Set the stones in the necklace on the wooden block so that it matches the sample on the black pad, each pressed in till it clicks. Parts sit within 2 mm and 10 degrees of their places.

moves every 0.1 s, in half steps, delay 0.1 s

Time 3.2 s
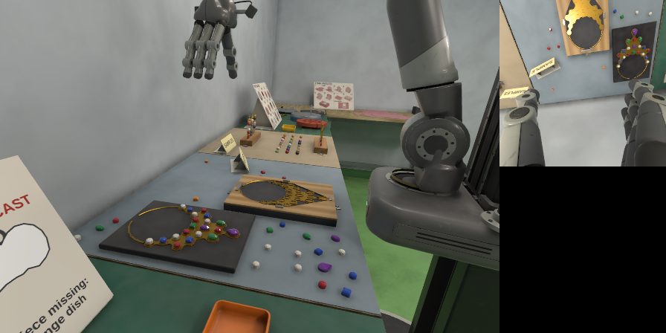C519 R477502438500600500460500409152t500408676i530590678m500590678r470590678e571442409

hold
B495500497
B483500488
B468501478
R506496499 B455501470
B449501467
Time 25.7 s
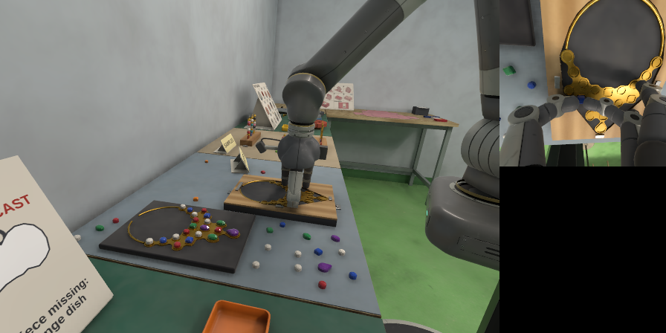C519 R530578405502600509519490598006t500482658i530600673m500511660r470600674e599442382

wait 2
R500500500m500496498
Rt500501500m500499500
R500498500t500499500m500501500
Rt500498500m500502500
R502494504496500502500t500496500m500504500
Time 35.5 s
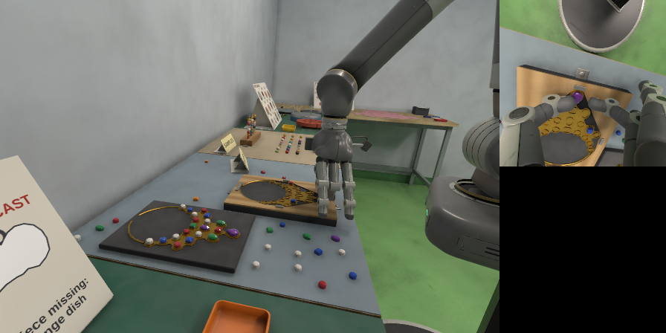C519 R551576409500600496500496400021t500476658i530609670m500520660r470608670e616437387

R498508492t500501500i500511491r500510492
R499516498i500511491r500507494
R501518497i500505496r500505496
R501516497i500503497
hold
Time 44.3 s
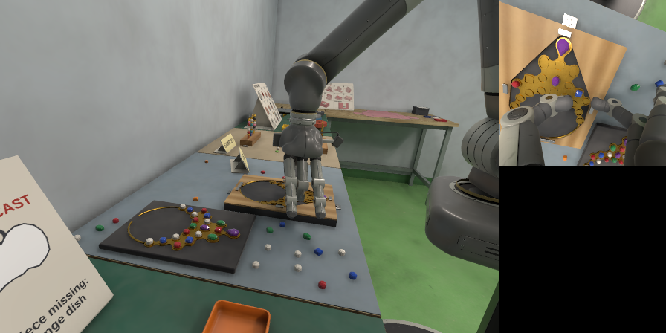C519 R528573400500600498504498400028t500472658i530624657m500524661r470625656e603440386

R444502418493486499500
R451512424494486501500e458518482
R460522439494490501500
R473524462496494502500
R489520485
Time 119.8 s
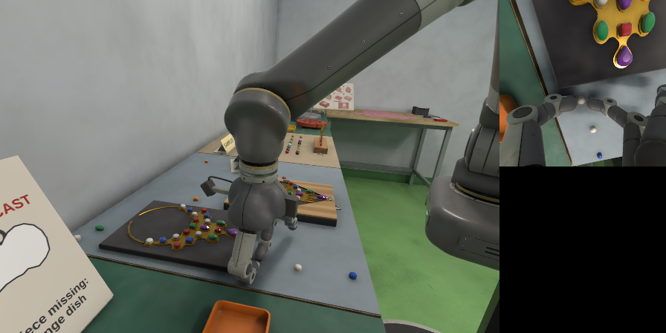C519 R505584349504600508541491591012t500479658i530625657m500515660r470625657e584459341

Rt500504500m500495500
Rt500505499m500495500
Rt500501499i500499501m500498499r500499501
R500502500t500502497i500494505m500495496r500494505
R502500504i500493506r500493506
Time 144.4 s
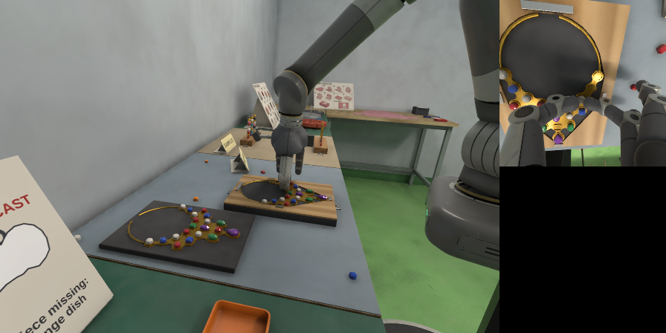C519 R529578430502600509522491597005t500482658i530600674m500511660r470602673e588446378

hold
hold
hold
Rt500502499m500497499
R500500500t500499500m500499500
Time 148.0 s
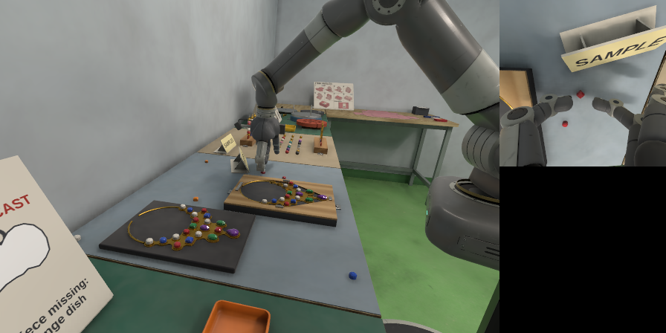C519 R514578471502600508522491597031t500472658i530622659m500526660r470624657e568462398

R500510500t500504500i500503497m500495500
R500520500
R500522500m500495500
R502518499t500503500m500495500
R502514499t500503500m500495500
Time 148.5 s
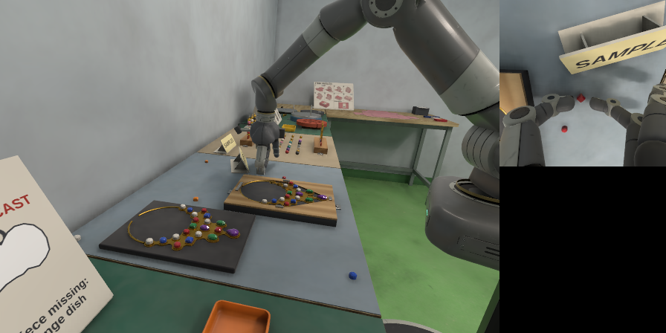C519 R514583470502600508522491597022t500475658i530621660m500520660r470624657e566463399

R500510500t500503500m500495500
Rt500504500m500495500
Rt500504500m500495500
Rt500504500m500495500
Rt500504500m500495500
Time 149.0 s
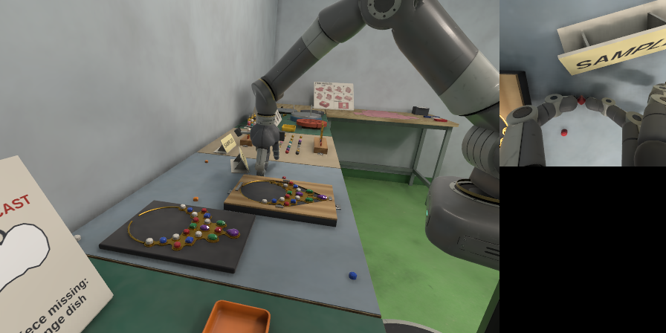C519 R514584470502600509522491597010t500480659i530621660m500513661r470624657e566464399

Rt500500499i500503497m500498499
Rt500502498i500501499m500496497r500496503
R501500497i500497503m500495496r500493506
R508490483500494500500t500504498i500495504m500494497r500492506
R517476465500486500500i500494504r500492506e524472471
R532462436500474500500i500495504r500492506e548450457
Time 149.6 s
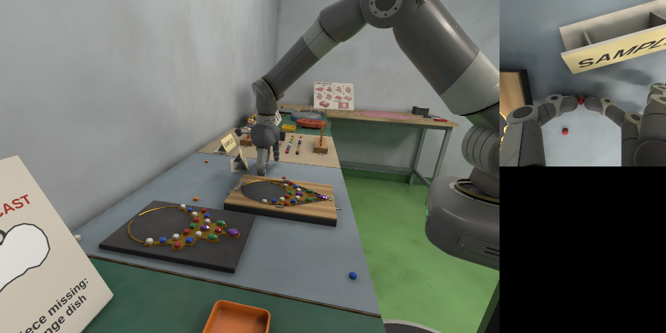C519 R515582468502600509518491598009t500480658i530616664m500512660r470617663e569461396

R544458411500464500500i500494504r500492505
R553462393500458500500i500493505r500492505
R556472385499454498500i500496502r500492505
R557484382499454498500i500497502r500493504
R558496384499454498500i500497501r500494504
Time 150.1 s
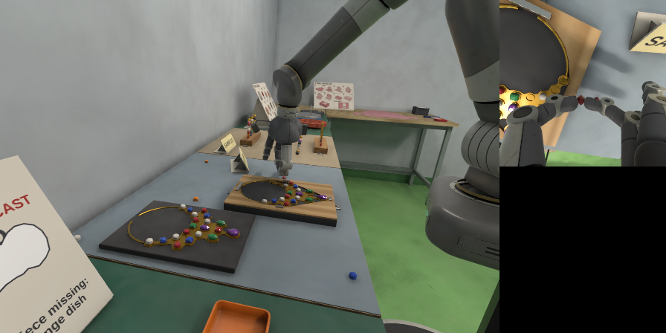C519 R527573445498600509486491599009t500480658i530608670m500512660r470606670e589446386

R556500389499454498500i500496502
R550500399498460496500
R536502426498470496500i500495503
R522504457499482498500
R510504480499492498500
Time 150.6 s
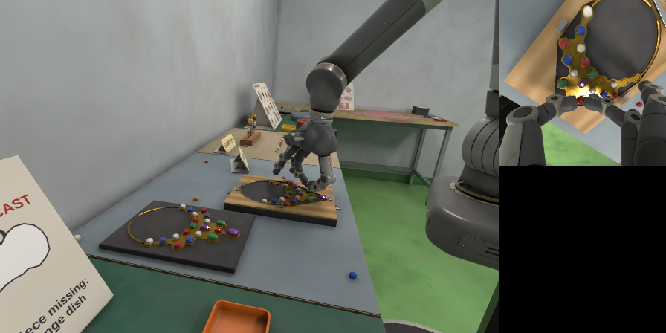C519 R542573417495600508449490586009t500480658i530604672m500512660r470601674e612438383

R504504494
hold
hold
hold
R500510500
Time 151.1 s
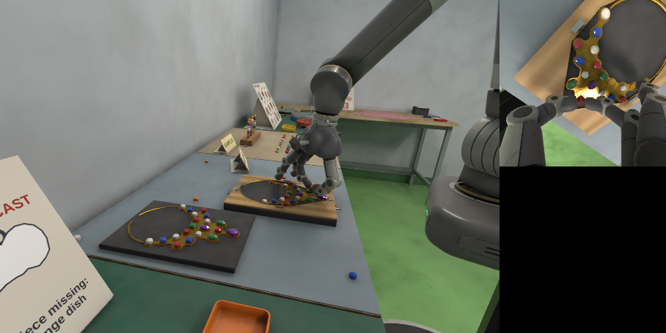C519 R543574415495600508446491584009t500480658i530600674m500512660r470601674e613437383

R499520503
R499520503
R500514500498500501500
R500510500
R500508500
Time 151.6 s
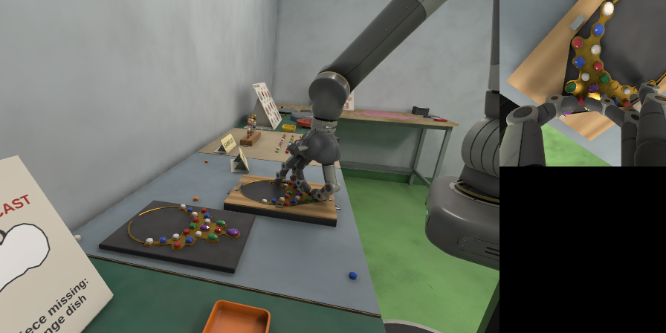C519 R543578415495600507446492584009t500480658i530600674m500512660r470601674e609438382

hold
hold
Rt500503499m500496498r500499500
R500500500t500501499m500498499
Rt500499500m500501500r500500501
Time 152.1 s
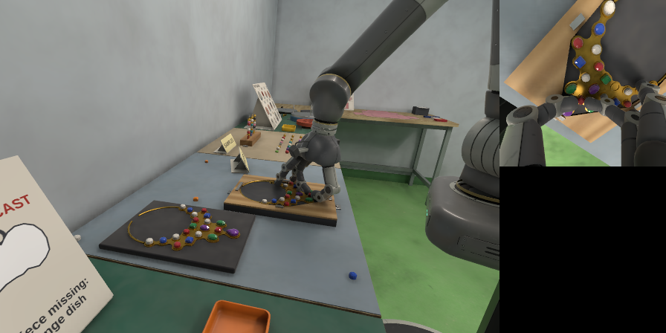C519 R543578415495600508446491584009t500480658i530600674m500512660r470601673e609438382

R500498500t500497500m500502500r500500501
R499492503496500497500t500496500m500504500r500499500
R497488508m500504500r500502499
R492490515493500494500t500499500i500503498m500505500r500503498
R489494519488500493500t500501500i500513492r500512492
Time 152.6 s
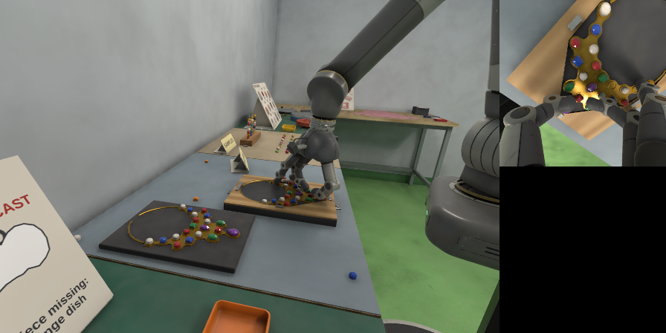C519 R542577416496600506446493584016t500477658i530600674m500516660r470603673e609438383

R489506514490500494500t500502500i500516490r500511493
R496516506495500498500i500516489r500513491
R500520500i500512491r500512491
R499524503r500508493
R499524503
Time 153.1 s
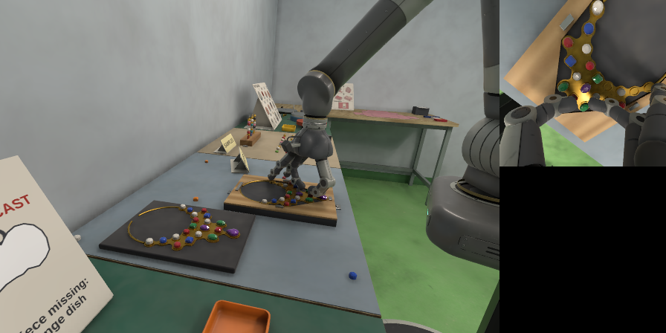C519 R541578418500600499446500584017t500478656i530621660m500519659r470620661e603440384

Rt500501503i500501499
hold
Rm500501503
R500520500t500496504i500503498m500507503
R500512500t500495504i500504496m500508503r500501499
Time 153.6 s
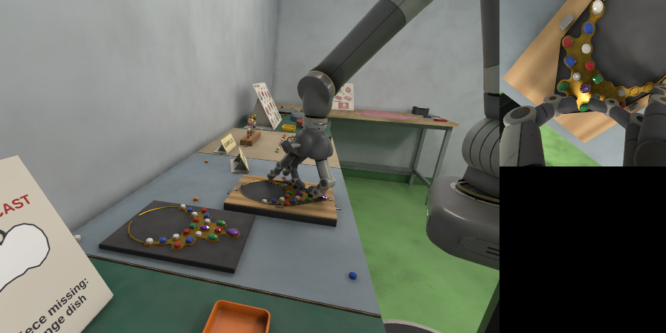C519 R541578418500600499446501584017t500478656i530621660m500519658r470623658e603440384

R499500503t500494505i500503497m500509504
R499484503t500493505m500509504r500502499
R501474497t500493504m500508503
R502476486502502499500t500498500m500501500
R502486471502504499500t500501498m500497498
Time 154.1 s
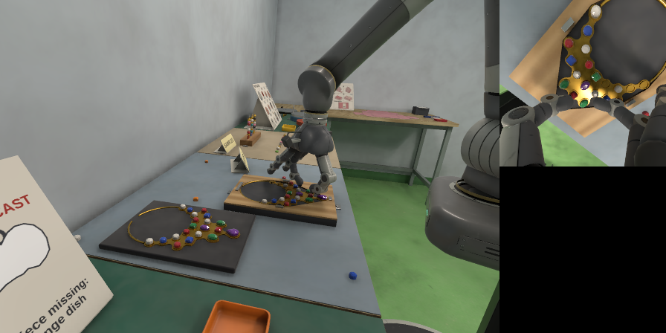C519 R541574418500600500446500584033t500472661i530624657m500528662r470625657e606439384

R504496443503508501500
R505500418503512501500
R509500396503516501500t500501499
R507500384504518503500m500499500
R509500379504518503500
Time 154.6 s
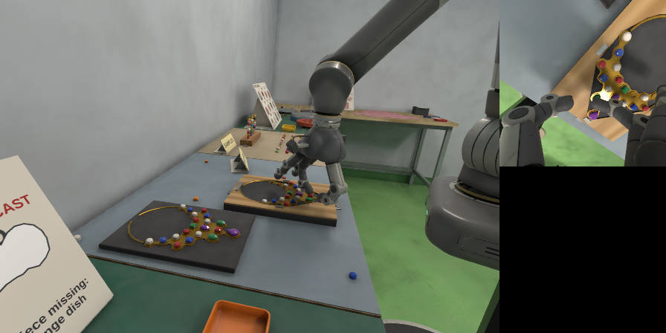C519 R542573397499600503456497590028t500473658i530624657m500525660r470625657e614437381

R511500378503518501500
R509500379503518501500
R509500379503518501500
R508502381500516500500
R507504388500516500500
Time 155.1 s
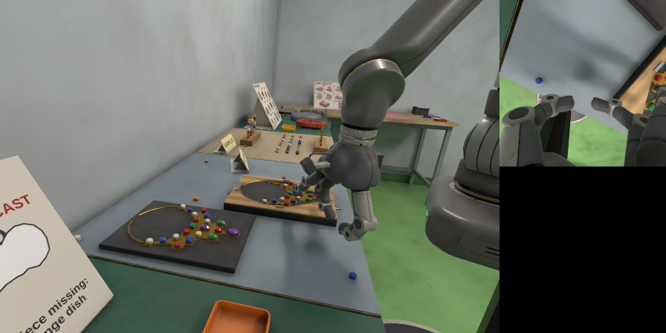C519 R546573363498600507472492596027t500474658i530624657m500524660r470625657e618437377

R506512409501514502500
R506522433500510500500
R503524463
R500520487498502501500
R501512497e496502486
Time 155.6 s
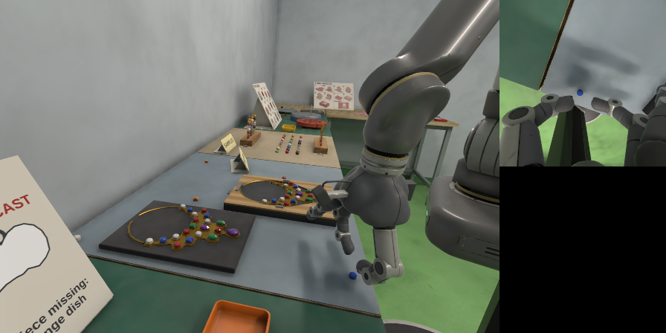C519 R547578344498600509482491598027t500474658i530624657m500524660r470625657e611439368

Re500502491
hold
hold
R501510502500512500500t500503500m500496500
R501520502500522500500t500504500m500495500
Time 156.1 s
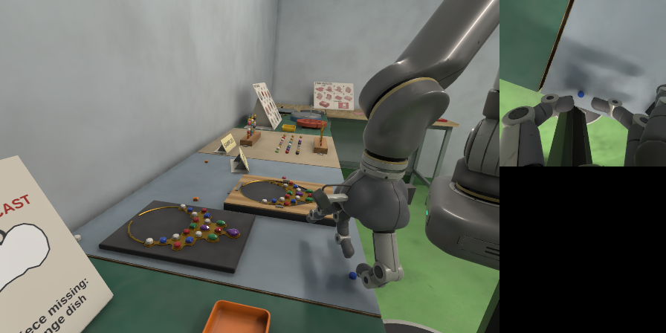C519 R548579344499600508485491599026t500474658i530624657m500524660r470625657e611439366

R499522503500514500500t500504500m500495500
R498518501500504500500t500504500m500495500
R500514500t500503500m500495500
R500510500t500503500m500495500
Rt500504500m500495500
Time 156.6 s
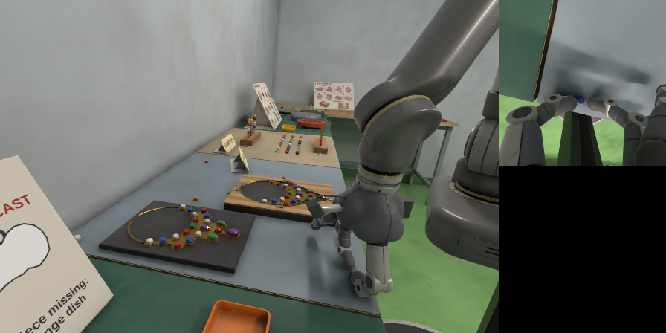C519 R547584344500600509492491599015t500479658i530624657m500517660r470625657e608440364

Rt500504500m500495500
Rt500504500m500495500
Rt500505499m500495500
Rt500500499m500498499
Rt500502498i500495504m500496497r500496503
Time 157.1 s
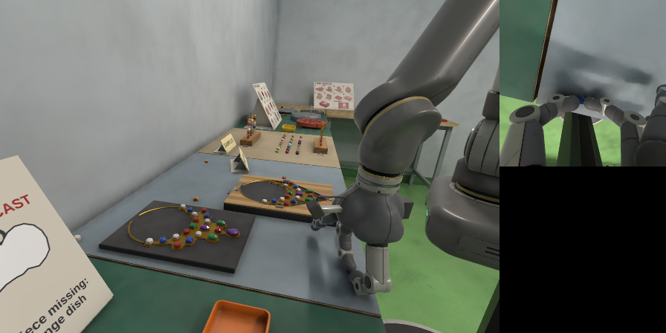C519 R547584344499600509492491599006t500482659i530624657m500512661r470625657e608440364

R501500502i500493506m500495496r500493506
R499490512t500504498i500493506m500495497r500493506
R494476525500502500500i500492506r500492506
R487464548500506500500i500492506m500495498r500492506
R483458572500508500500i500492506r500492506
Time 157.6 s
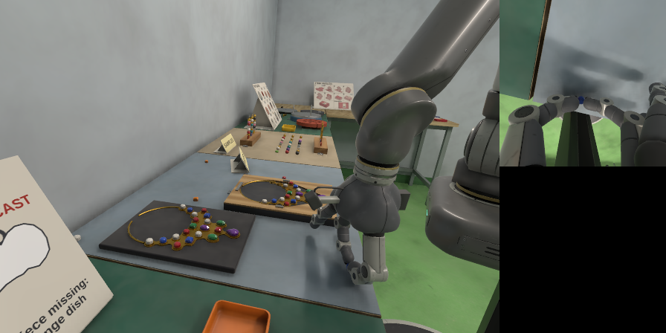C519 R546579350499600509494491599006t500482658i530614665m500511660r470614665e611439368

R479462596500508500500i500492505r500492505
R474472614502510499500i500492505r500493504
R471486622502510499500
R470496625502510499500i500495503r500494503
R470500625502512499500
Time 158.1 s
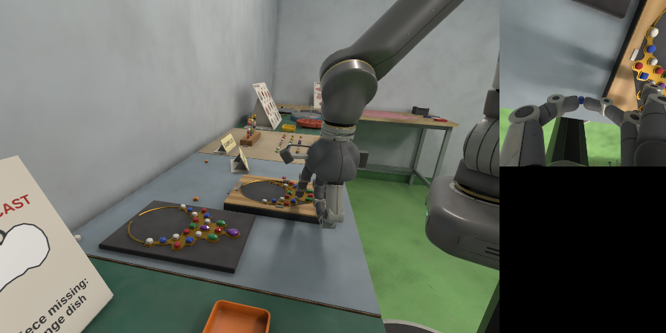C519 R538573381500600508503492600006t500482658i530604672m500511660r470604671e612438376

R470500625502512499500
R473502626502510499500
R471500626501510502500
R470500625501512502500
R472500619503510501500
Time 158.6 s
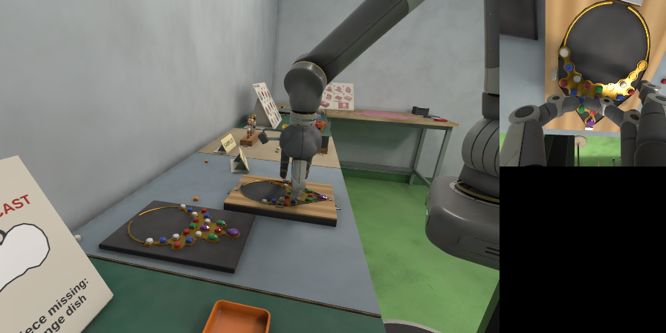C519 R530573412502600508512492599006t500482658i530602673m500511660r470601673e602440379

R477500601503508501500
R483500581501508502500
R488500554
R491502533503502501500
R496504515503502501500
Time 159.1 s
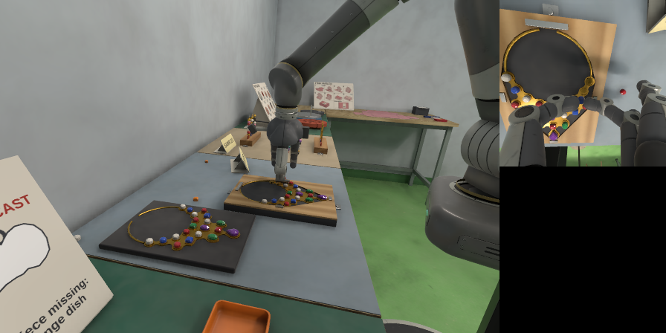C519 R525573434502600508519492598006t500482658i530602673m500511660r470601673e590445385

hold
R500502500
hold
hold
hold
R501510497
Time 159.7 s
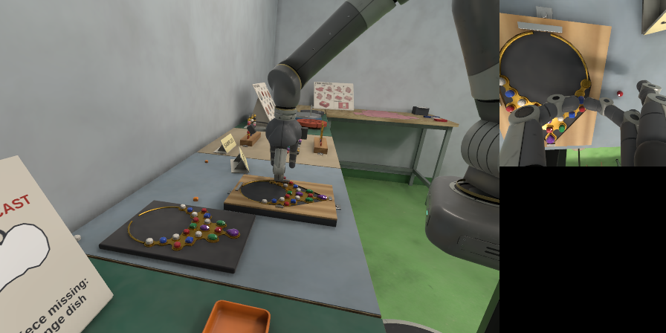C519 R524574436502600508520491598006t500482658i530602673m500511660r470601673e589446385

R501518497
R499520498
R500514500
R502510499
R500508500
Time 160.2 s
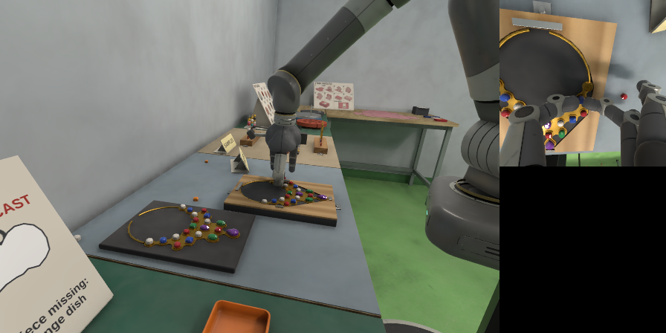C519 R524578435502600509520491598006t500482658i530602673m500511660r470601673e587447385

hold
R500502500
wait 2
Rt500502499i500499500m500497498
R500500500t500499500i500501500m500499500
Rt500498500i500501500m500502500
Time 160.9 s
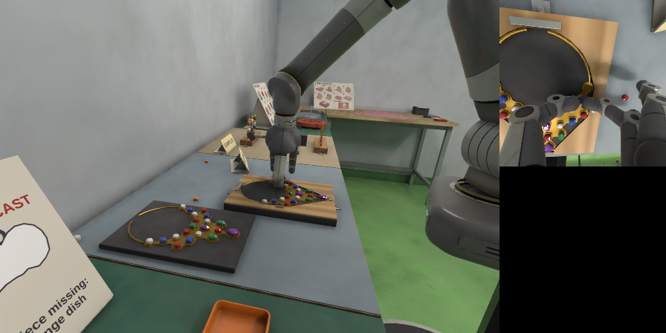C519 R524578435502600509520491598005t500482658i530601673m500511660r470601673e586447386

R500498500t500497500m500503500
R501492502497500499500t500496500i500499500m500504500
R503488507496500500500t500499500i500507496m500505500r500508496
R505490515492500502500i500513492r500514491
R505494520488500503500i500514491r500516489
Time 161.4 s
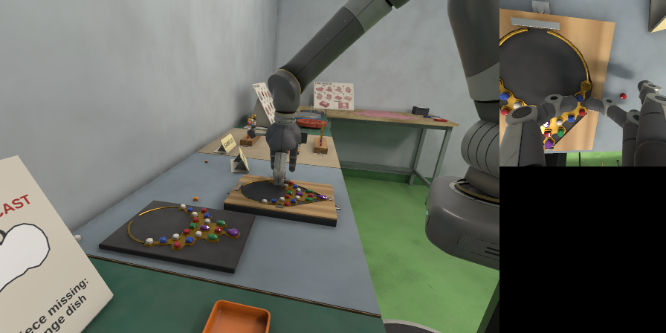C519 R525576437501600505520495598014t500479658i530609669m500517660r470608670e587447387

R502500514490500502500t500501500r500515489
R503508505494500501500i500506495
R501514502i500505496r500506495
R501518502i500505496r500503497
R501518502i500505496
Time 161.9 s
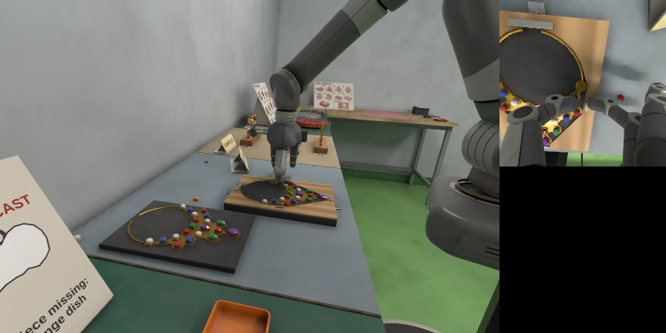C519 R525577438500600500519500598013t500481656i530618663m500517660r470623659e586447390

Ri500505496
Ri500504496
Rt500498504
R500510504t500498505i500504497
R500502504i500503497
R499490503t500498505i500503497
R493468494t500498504
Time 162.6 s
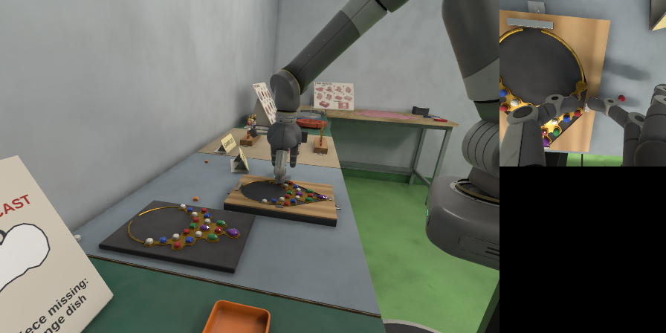C519 R525577438500600499519501598013t500481657i530623658m500517660r470624657e586448391

R482446484t500499501
R466436470t500501499
R450438455500498500500t500501498
R433440439500496500500t500501498
R421444427e481508469
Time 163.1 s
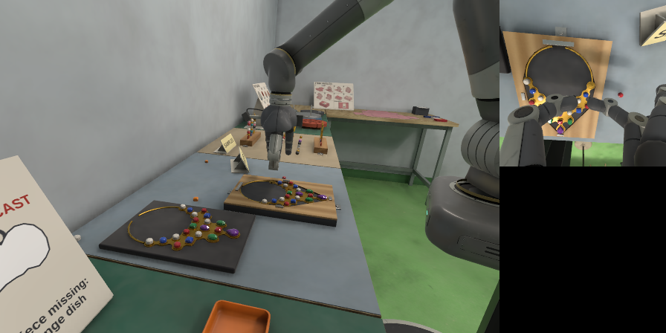C519 R518564432500600500519500598014t500480659i530624657m500517660r470624657e591445387

R411460420499496498500
R408478417
R408492417500496500500
R407500416
R407502416498496501500
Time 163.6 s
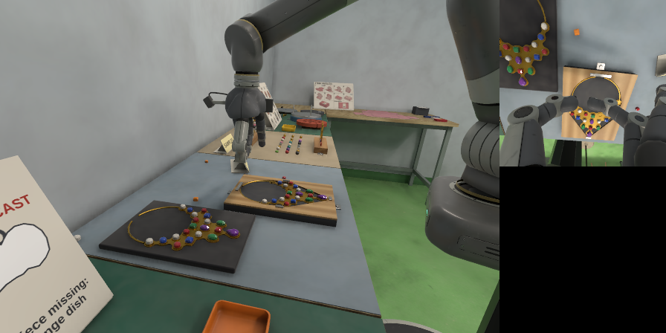C519 R495554410501600500516500599013t500481658i530624657m500517660r470624657e581450379

R408502417498496501500
R411500418501496502500
R411500418
R418502424499496503500
R427502435
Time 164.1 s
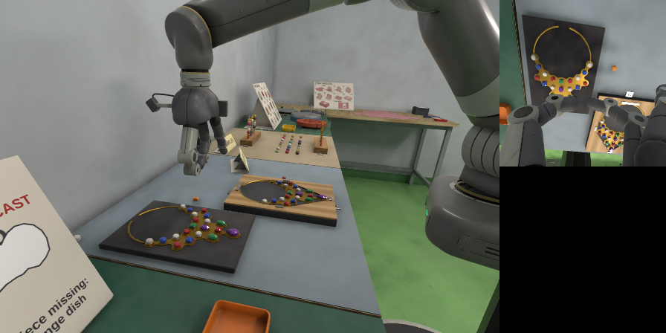C519 R470554386501600501513499599013t500481658i530624657m500517660r470624657e564464371

R444500451
R461500463498498501500
R478500482
R490500494
hold
